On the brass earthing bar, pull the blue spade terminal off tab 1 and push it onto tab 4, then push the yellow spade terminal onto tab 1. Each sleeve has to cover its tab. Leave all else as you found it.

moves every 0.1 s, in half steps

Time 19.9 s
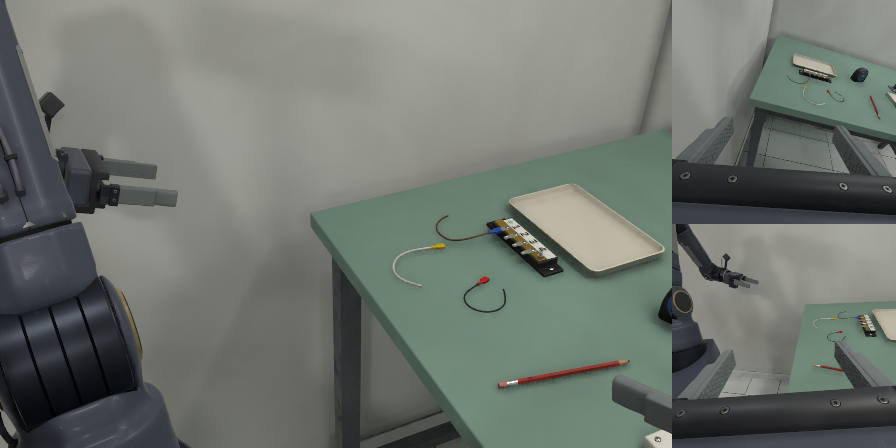C533 R565604355442524578581505559110e546543274 L444625460587533536543483411110e418539405

R499498498 L499498498500500500490
L510500499
L532502502501500504481
L558504507500502506500
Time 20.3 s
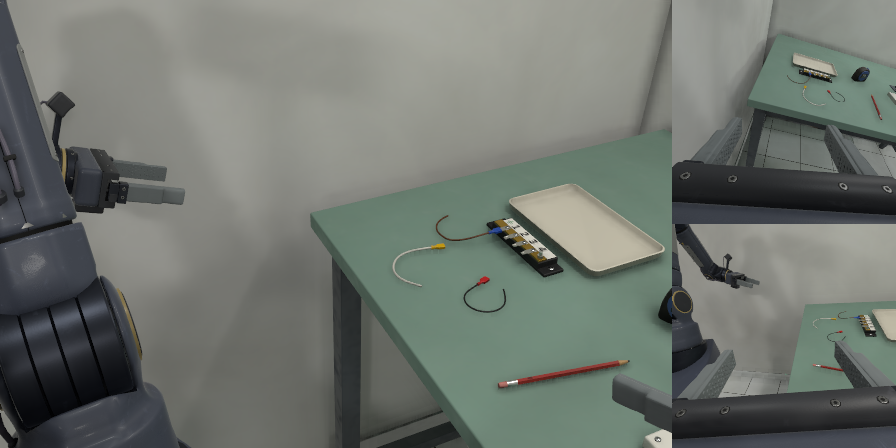C533 R565603355442524578581505559110e546543274 L448625461587535536543484411091e419539405

L581506509498502509490
L592510513499502513500
L601510513498502515491
L603510514498502517500
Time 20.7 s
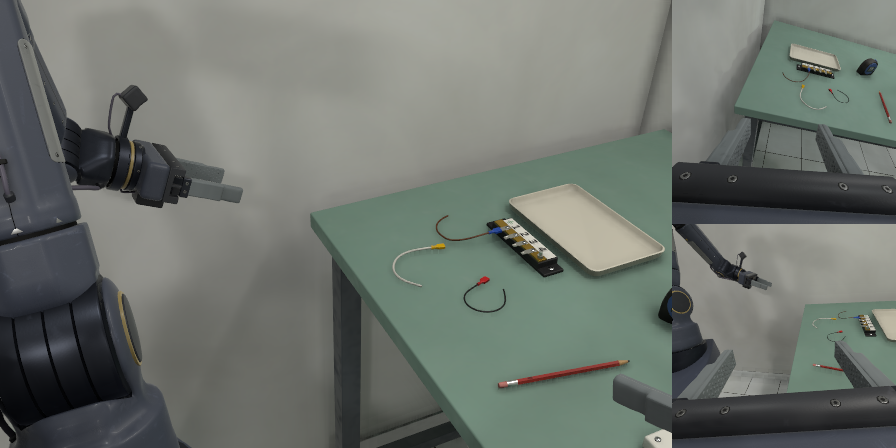C533 R566604355442524578581505559110e546543274 L468627464584543533543486411072e423536402

L603510512498502517490
L601510513498504517500
L603512514497504519490
L601512514499502519500
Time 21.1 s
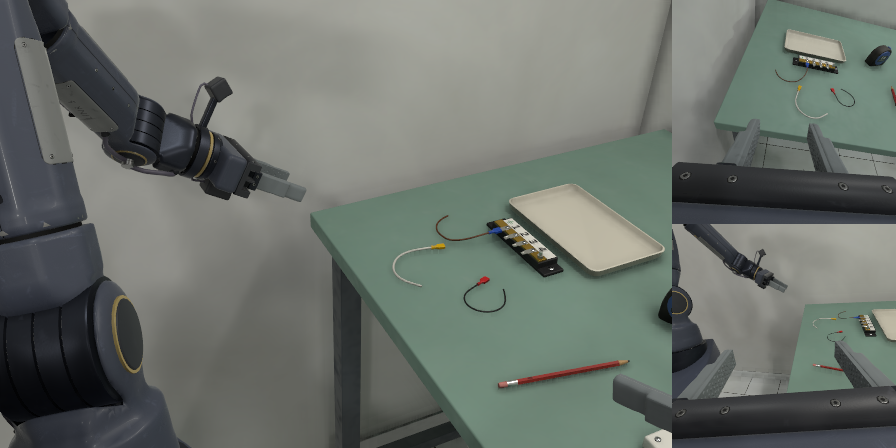C533 R565603355442524578581505559110e546543274 L489630467578554530542490410052e426536404

L601512514499502519491
L601514514497502519500
L604516516497504519490
L603518514499504519500
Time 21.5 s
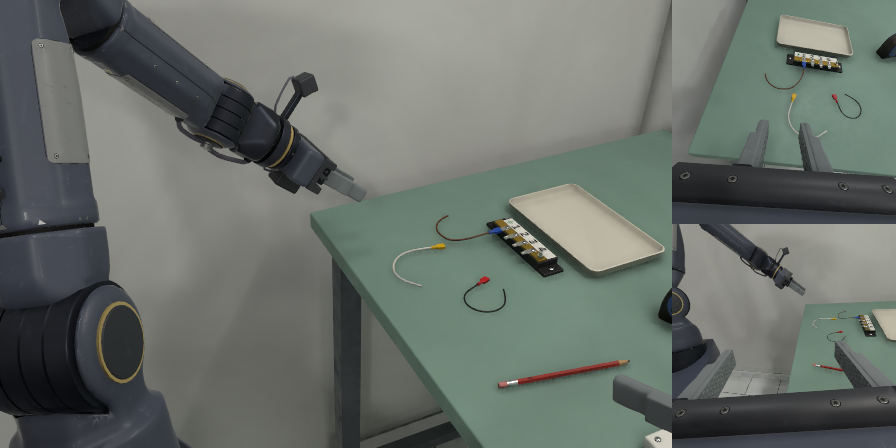C533 R566603355442524578581505559110e546543274 L511634470571565527541494409033e431540411

L599520513499502519490
L599522513498502517500
L601524514498502517491
L599528515500502515500
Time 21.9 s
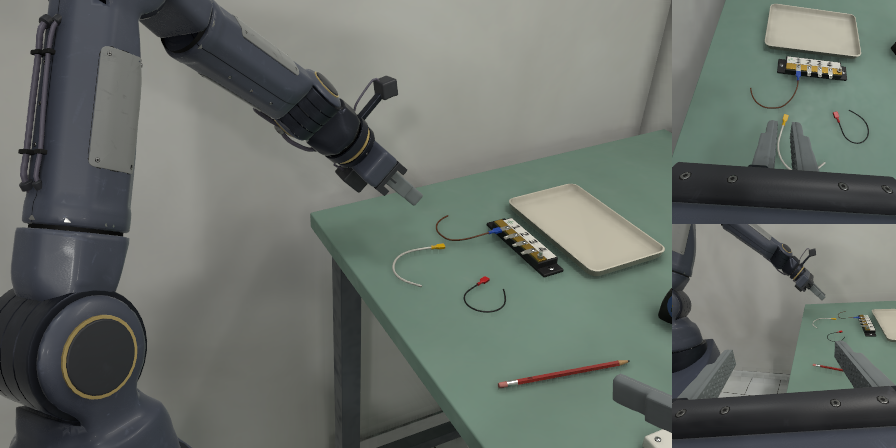C533 R566604355442524578581505558110e546543274 L532639474563574525539498408014e450544417

L597528514499502513500
L592530513499502511500
L590528511
L573524510501500504500
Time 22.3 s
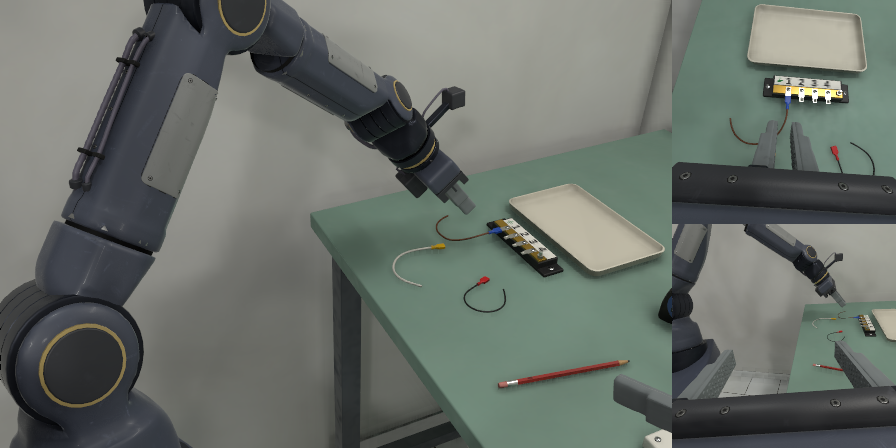C533 R566604355442524578581505559110e546543274 L551645476558578524538500408014e472551418

L553518506
L532510504
L511504503
L500500500
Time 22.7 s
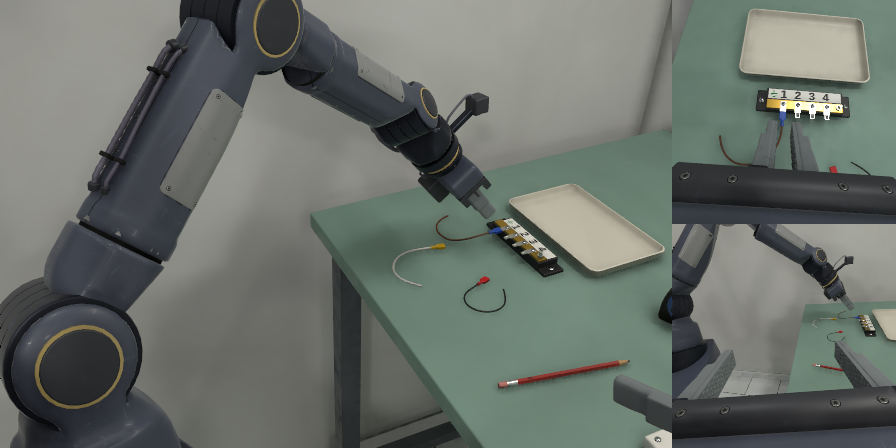C533 R565603355442524578581505559110e546543274 L557647478557578524538500408014e479555417

hold
R498500499
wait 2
L496496499
hold
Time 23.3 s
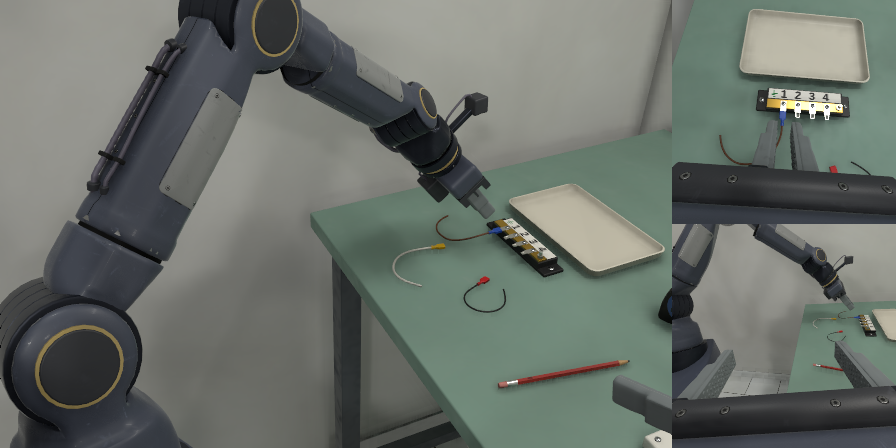C533 R565604355442524578581505559110e546543274 L557647477558578524538500408014e479555418

hold
hold
L509514504
L521528509
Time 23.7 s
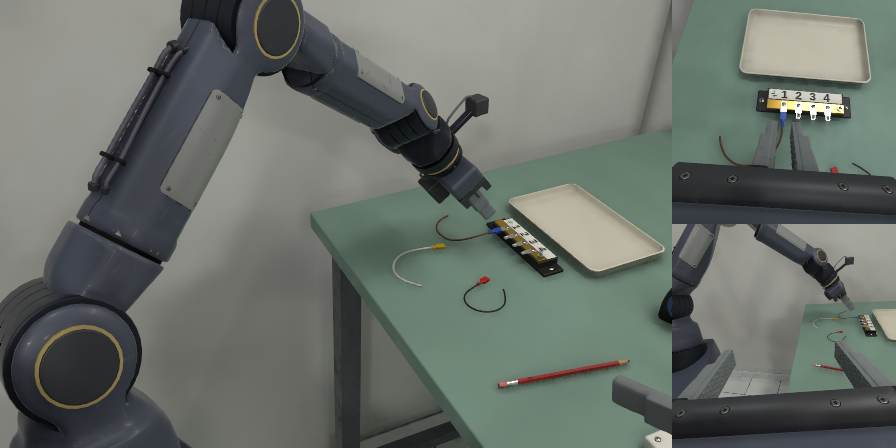C533 R565604354442524578581505559110e546543274 L558649478557578524538500408014e480556418

L528538513
L528536513499498498500
L521530509
L512520505
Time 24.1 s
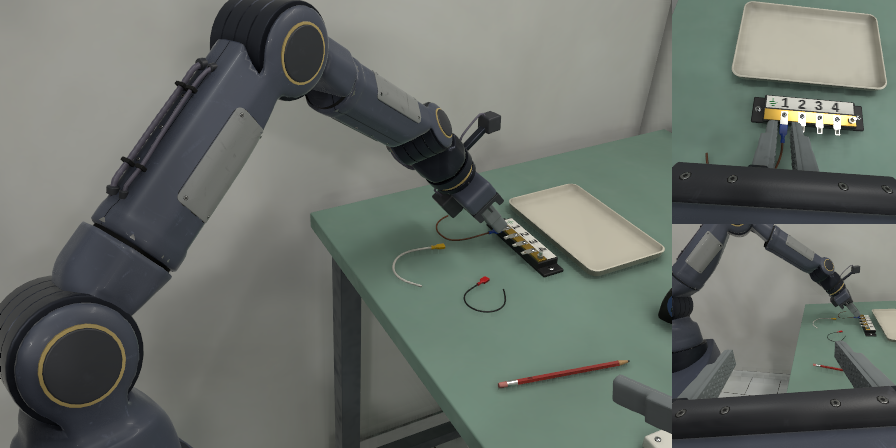C533 R565604355442524578581505559110e546543274 L564656481558578524539500408014e485563421

L507514502
L504510501500500500500
L502506501
hold
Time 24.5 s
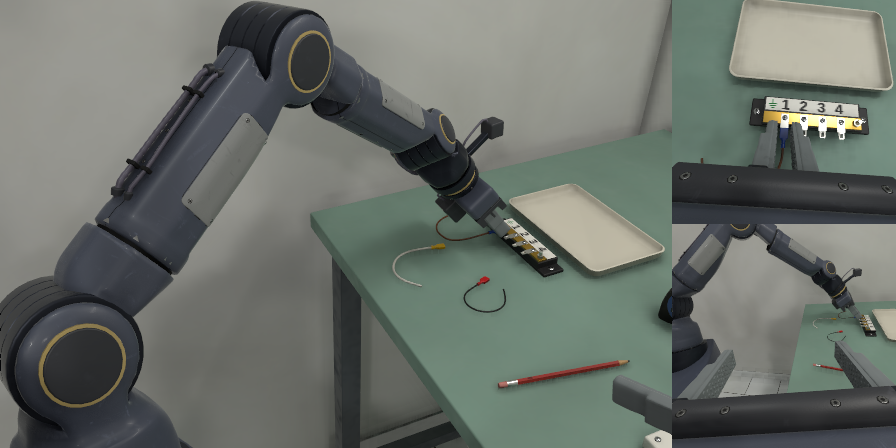C533 R565604355442524578581505559110e546543274 L565658481558578524539500408014e486565422

hold
L498498499500500500486
hold
L499498498
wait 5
